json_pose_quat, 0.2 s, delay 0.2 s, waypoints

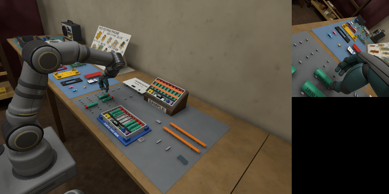R 463 147 50, 0 0 -100, 0 100 0, 22, tips 13 22 104, 20 56 105, 5 57 106. Base. Camera 51 -585 508, 60 61 -52, 73 -68 6
{"arm": {"position": [0.463, 0.147, 0.050], "rotation": [0.000, 0.001, 1.000, 0.001], "gripper": 0.022, "thumb": [0.013, 0.022, 0.104], "index": [0.020, 0.056, 0.105], "middle": [0.005, 0.057, 0.106]}, "base": [0.000, 0.000, 0.000]}

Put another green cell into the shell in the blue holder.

{"arm": {"position": [0.456, 0.147, 0.034], "rotation": [-0.001, 0.005, 1.000, -0.002], "gripper": 0.023, "thumb": [0.012, 0.022, 0.104]}, "base": [0.000, 0.001, 0.000]}
